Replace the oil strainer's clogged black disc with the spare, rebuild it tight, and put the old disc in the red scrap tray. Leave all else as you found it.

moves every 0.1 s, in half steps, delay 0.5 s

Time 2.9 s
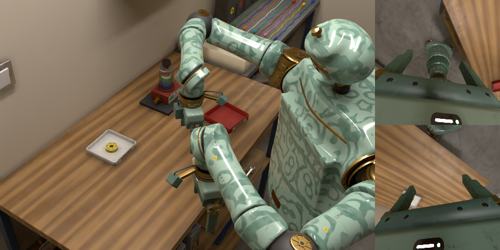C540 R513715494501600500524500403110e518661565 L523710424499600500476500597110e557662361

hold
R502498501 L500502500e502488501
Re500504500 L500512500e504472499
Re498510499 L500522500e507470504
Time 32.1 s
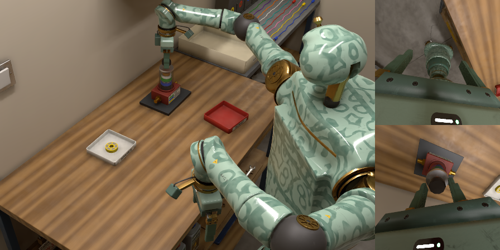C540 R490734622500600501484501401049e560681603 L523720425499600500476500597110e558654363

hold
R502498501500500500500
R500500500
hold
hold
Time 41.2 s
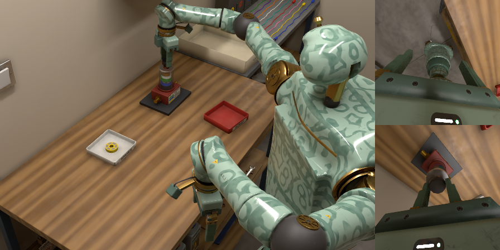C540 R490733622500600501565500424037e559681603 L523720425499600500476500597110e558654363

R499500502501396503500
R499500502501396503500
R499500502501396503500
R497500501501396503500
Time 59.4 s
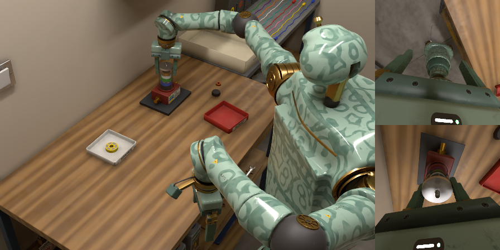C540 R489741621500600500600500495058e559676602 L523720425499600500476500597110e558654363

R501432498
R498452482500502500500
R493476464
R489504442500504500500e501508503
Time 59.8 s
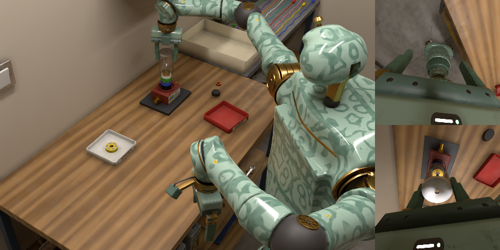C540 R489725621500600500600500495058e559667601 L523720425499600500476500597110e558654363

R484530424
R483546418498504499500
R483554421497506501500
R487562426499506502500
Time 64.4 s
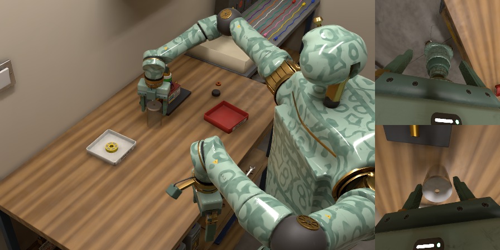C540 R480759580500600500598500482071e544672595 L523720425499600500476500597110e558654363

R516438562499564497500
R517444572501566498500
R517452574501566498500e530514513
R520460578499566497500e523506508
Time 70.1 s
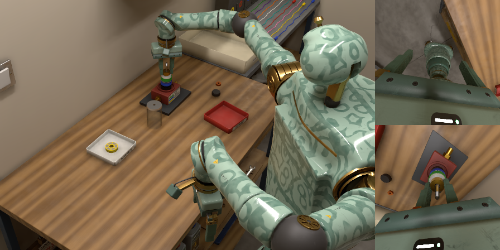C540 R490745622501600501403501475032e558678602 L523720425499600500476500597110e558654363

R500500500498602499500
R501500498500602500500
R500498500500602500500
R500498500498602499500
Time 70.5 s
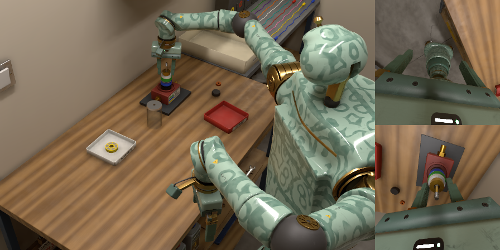C540 R489745622500600500402500520042e558678602 L523720425499600500476500597110e558654363

R503500499499602497500
R500500500501602498500
R500498500500602500500
R501498498498602499500
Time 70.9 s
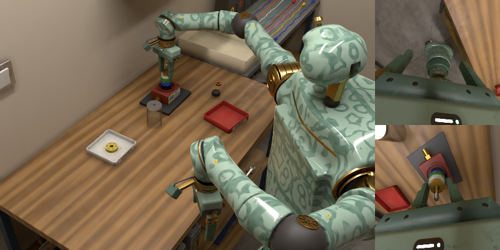C540 R489745622499600500445500583042e558679602 L523720425499600500476500597110e558654363

R501498498498602499500
R500500500500602500500
R500498500501602498500
R503500499499602497500
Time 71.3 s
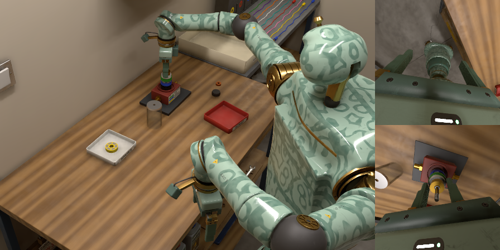C540 R489745622500600500529500596042e558680602 L523720425499600500476500597110e558654363

R502500501498600499500
R500498500500602500500
R501498498501602498500
R501498498498602499500
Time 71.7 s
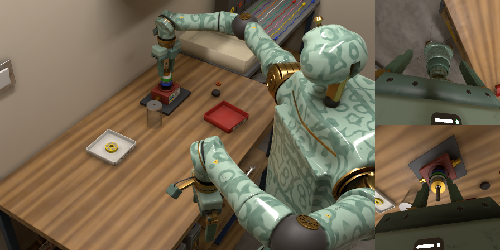C540 R489745622500600500583500556042e558681602 L523720425499600500476500597110e558654363

R500500500498602499500
R502500501498602499500
R503500499498602499500
R501498498501602498500
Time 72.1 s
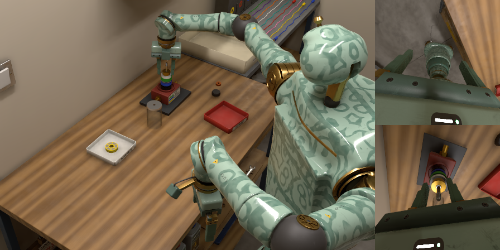C540 R489745622500600500596500473042e558681602 L523720425499600500476500597110e558654363

R500498500501594498500
R500498500498558499500
R500500500500520500500
R501500498
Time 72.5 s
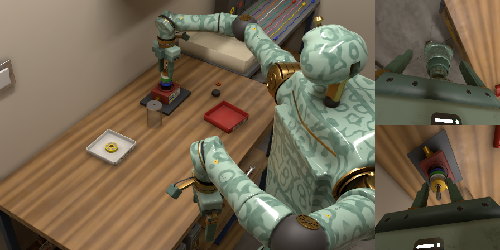C540 R489745622500600499557500418042e559681602 L523720425499600500476500597110e558654363

hold
hold
R502498501500484500475
R502498501500462500500
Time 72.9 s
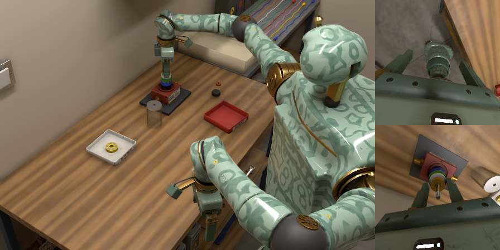C540 R489745622500600500515500401042e558682602 L523720425499600500476500597110e558654363

R502498501500432500500
R501498503501406503500
R501498503501394503500
R501498503502392501500e498506499
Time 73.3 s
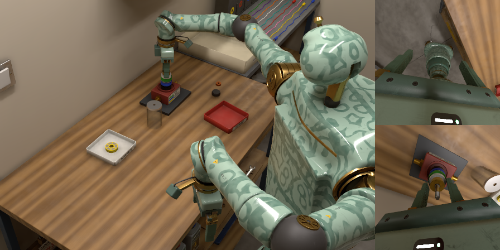C540 R489745622500600500524500403029e558682602 L523720425499600500476500597110e558654363

R499498504502392501500
R499498504501392503500
R499498504501392503500
R497498505502392504500
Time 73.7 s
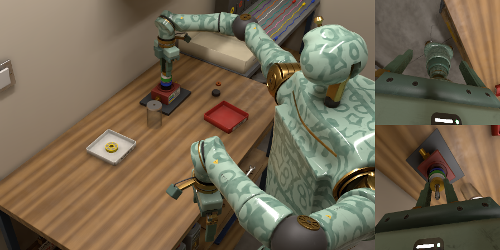C540 R489745622500600500575500433029e558681602 L523720424499600500476500597110e558654363

R497498505502392504500
R497498505502392504500
R495498504501392506500
R495498504501392506500
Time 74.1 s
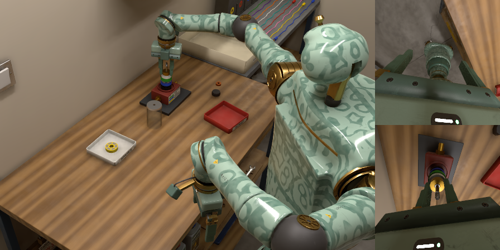C540 R490745622501600499598499519029e558682602 L523720424499600500476500597110e558654363

R495498504499390504500
R495498504499390504500e500508500 Le502500501
R493498503499392504500
R494498501499392504500
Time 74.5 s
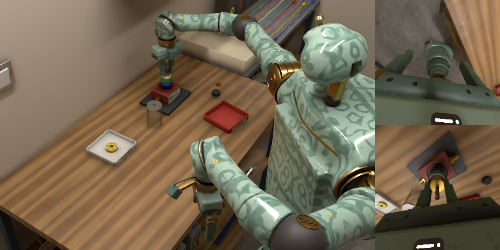C540 R490745622501600500562499579029e558680602 L523720424499600500476500597110e558654363

R494498501499392504500
R494498501498392503500
R496498499498392503500
R496498499498392503500
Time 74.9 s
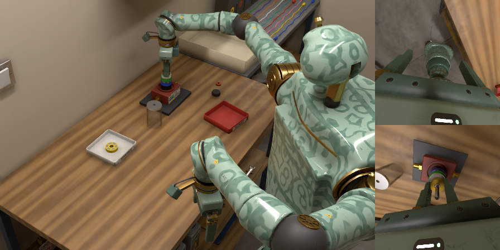C540 R490745622501600501475500597029e558680602 L523720425499600500476500597110e558654363

R496498499499392502500
R497498498499392502500
R498498499498392503500
R498498499498400503500
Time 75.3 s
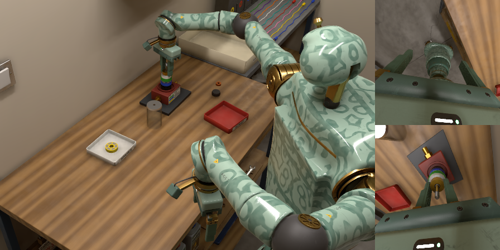C540 R490745622501600501417500556029e558679602 L523720425499600500476500597110e559654363

R498498499501438503500
R498498499499478502500
R498498499499496502500
hold
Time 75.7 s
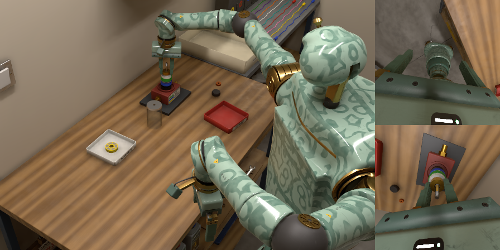C540 R490745622501600500402501478029e558677602 L523720425499600500476500597110e559654363

hold
R498498499499516502514
R499498497499538502500
R498498499499568502500
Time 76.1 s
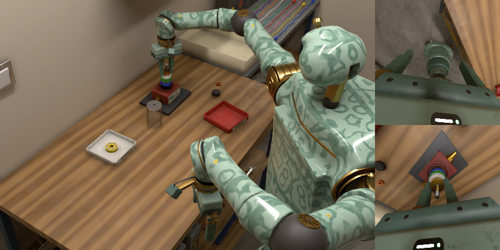C540 R489745622501600500412501452029e557676602 L523720425499600500476500597110e559654363

R500500500500594500500
R502500501498606499500e503510502
R500500500498606499500
R500500500500606500500
R501500498501608498500
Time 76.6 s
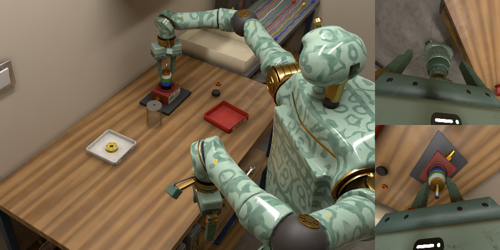C540 R489745622500600500402500479043e557676602 L523720424499600500476500597110e559654363

R500498500498608499500
R500500500498606499500
R500500500501606498500e502512501
R502498501501608498500
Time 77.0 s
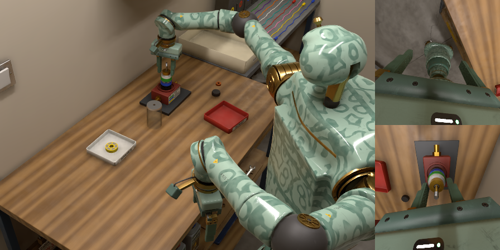C540 R489745622500600500412500547043e558678602 L523720425499600500476500597110e559654363

R501498498500608500500
R501500498498606499500
R500498500498606499500
R500500500499608497500
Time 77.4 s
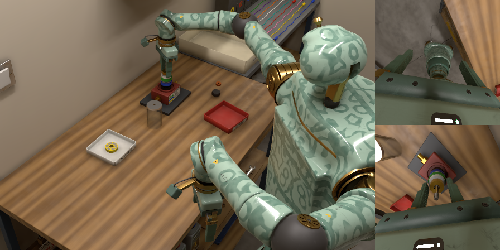C540 R489745622500600500474500597043e558680602 L523720425499600500476500597110e559653363

R500498500501608498500
R502500501500606500500
R503498499500606500500
R501498498499608497500
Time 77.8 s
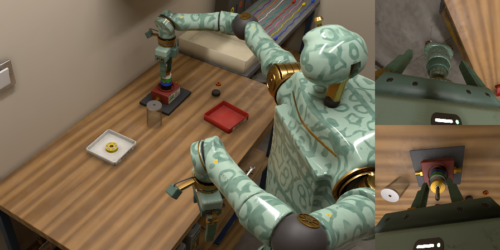C540 R489745622500600500561500579043e558681602 L523720425499600500476500597110e559653363

R501500498498608499500
R500500500498606499500
R502496501498606499500
R503500499499608497500
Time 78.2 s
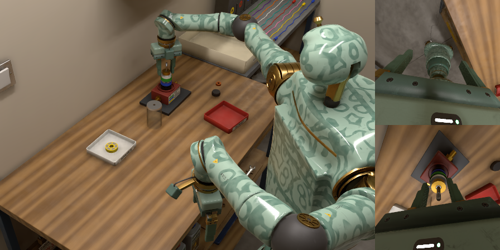C540 R489745622500600500598500520043e559680602 L523720425499600500476500597110e559653363

R501498498501608498500
R500500500500600500500
R500498500500562500500
hold
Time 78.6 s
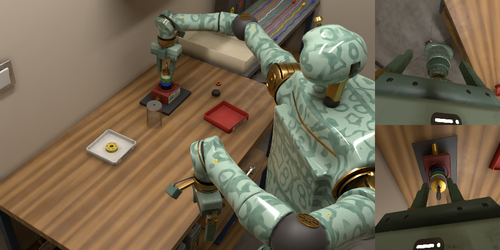C540 R489745622500600499581500442043e558681602 L523720425499600500476500597110e559653363

hold
hold
R503500499500484500474
R502500501500462500500
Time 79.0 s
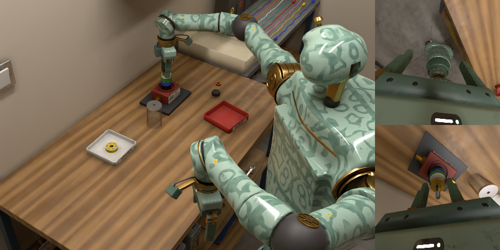C540 R489745622500600500520500402043e559681602 L523720425499600500476500597110e559653363

R502498501500432500500
R502498501502406501500
R501498503501394503500e501500503
R501498503501392503500 Le498506499
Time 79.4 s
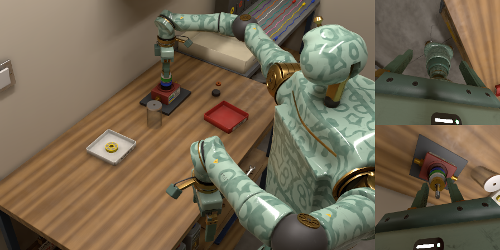C540 R489745622500600500518500402040e559681602 L523720425499600500476500597110e559653363

R499498504501392503500
R499498504502390501500
R499498504503390502500
R498498506502392504500
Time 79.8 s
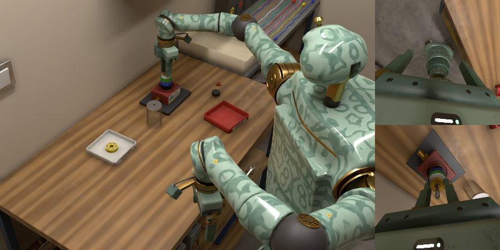C540 R489745622500600500575500434031e559681602 L523720424499600500476500597110e559653363

R497498505502392504500
R497498505502390504500
R495498504502390504500e501506498
R495498504501392503500
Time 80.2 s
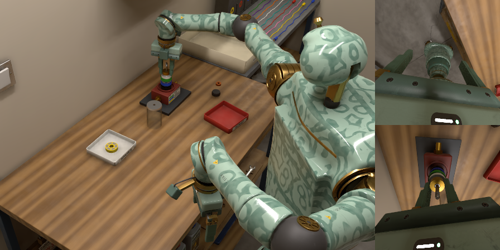C540 R490745621501600499600499509031e559681602 L523720424499600500476500597110e558654363

R495498504499392504500
R495498504499392504500
R495498504499390504500
R494498501499390504500
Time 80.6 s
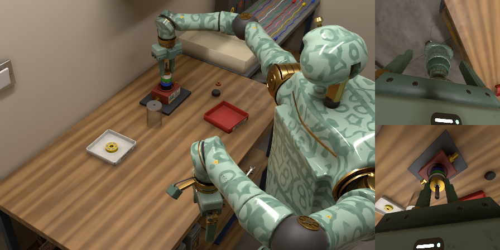C540 R490745622501600500561499579031e559680602 L523720424499600500476500597110e558654363

R494498501499392504500
R494498501501392503500
R497498501501390503500
R497498501501390503500
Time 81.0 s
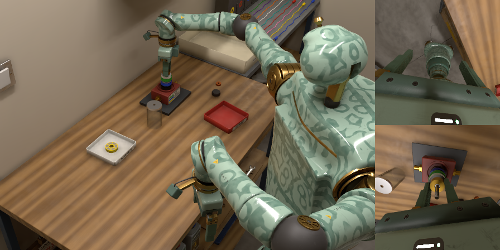C540 R490745622501600500484500599031e558681602 L523720425499600500476500597110e558654363

R497498501501392503500
R497498501501392503500
R497498501501392503500
R499498502501400503500
